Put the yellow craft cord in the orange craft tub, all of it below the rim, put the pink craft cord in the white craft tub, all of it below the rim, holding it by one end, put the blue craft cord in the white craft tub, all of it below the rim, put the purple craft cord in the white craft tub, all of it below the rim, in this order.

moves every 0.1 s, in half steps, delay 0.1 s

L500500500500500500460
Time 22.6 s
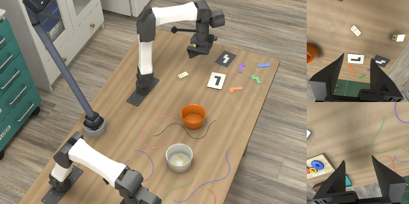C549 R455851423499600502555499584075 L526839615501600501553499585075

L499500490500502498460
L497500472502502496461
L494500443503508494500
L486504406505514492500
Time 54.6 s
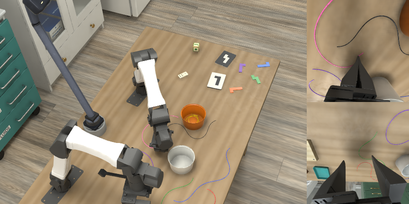C549 R457848435505600500517499599075 L489877515503600505596498472000

L502404502485500494500
L505380494475500491500
L505358492465500488500
L502348496461500488500
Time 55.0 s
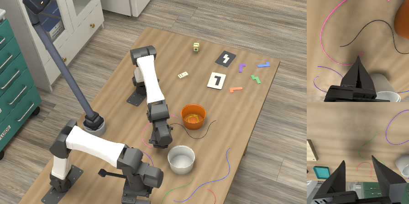C549 R457848435505600500517499599075 L489870517504600503596497472000

L500342500457500485500
L496338504455500485500
L493334505452500483500
L493334505450500482500
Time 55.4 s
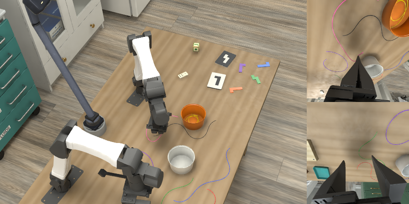C549 R457848435505600500517499599075 L490851516509598483595486473000

L493332507449498484500
L495332510449496484500
L495326511451496485500
L493322513451498485500
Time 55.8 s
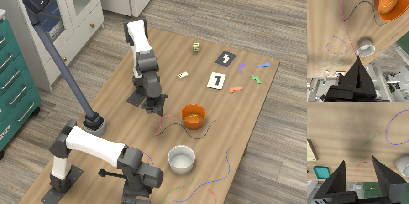C549 R457848435505600500517499599075 L489828516516590459594473478000

L494318513451498485500
L499320510453498485500
L511336493456496483500
L525354473458496481500
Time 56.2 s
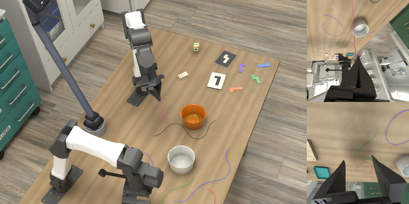C549 R457848435505600500517499599075 L489803515522575438591462486000

L539374456458494481500
L551390437460494479500
L564398414458492479500
L573396401454490479500
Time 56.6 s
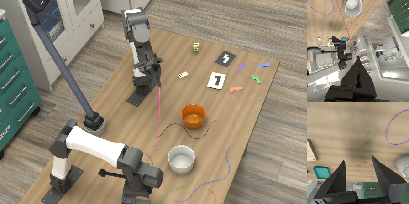C549 R457848435505600500517499599075 L491783511528559424589454497000

L574396395452490479500
L570402395454492479500
L561414406458494481500
L555428420464494482500
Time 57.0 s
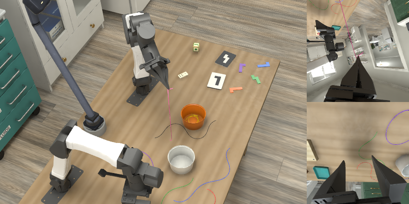C549 R457848435505600500517499599075 L500773499534543416585449509000

L545440437471496485500
L536450452477496487500
L528456467481498490500
hold
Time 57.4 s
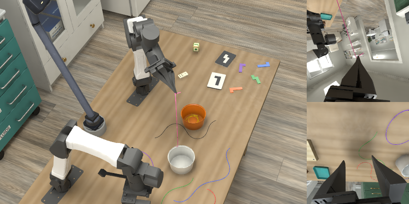C549 R457848436505600500517499599075 L505767489538531413583446517000

hold
hold
hold
hold
